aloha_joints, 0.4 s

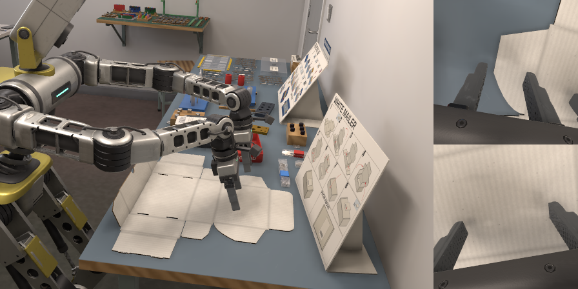R joints 85 10 -85 56 71 -78 45, 622 -59 35, 30 1 -95, 4 -100 0, 100. L joints 86 14 -85 48 82 -76 34, 642 108 45, 24 -10 -97, -1 -99 10, 45. Torso joints 356. Base. Camera 654 -1108 677, -8 90 -43, 99 12 7
[1.510, 0.243, -1.480, 0.839, 1.430, -1.331, 0.596, 0.41, 1.476, 0.174, -1.481, 0.983, 1.235, -1.366, 0.788, 0.91, 0.356, 0.000, 0.000, 0.000]

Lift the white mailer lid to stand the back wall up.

[1.508, 0.234, -1.481, 0.827, 1.423, -1.323, 0.606, 0.40, 1.475, 0.173, -1.482, 0.985, 1.221, -1.362, 0.835, 0.91, 0.356, 0.000, 0.000, 0.000]
